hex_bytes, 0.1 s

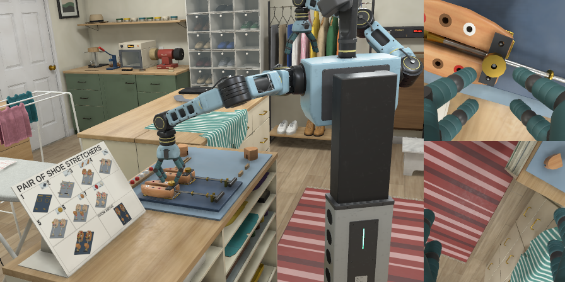R 396 231 1985, 0 100 0, -100 0 -8, 112, tips 19 -66 131, 19 66 131, -19 66 131, -19 -66 131. L -189 618 1489, 0 100 0, 100 0 -8, 34, tips 19 25 131, 19 -25 131, -19 -25 131, -19 25 131. Base. Camera 1605, -2 31 95, 100 5 0

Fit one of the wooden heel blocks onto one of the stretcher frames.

81A7FD7FA8008008000008008008008008008008008008008008008007EF8037FF800800800B2A80080080080080080080080080080080080083180B7FF
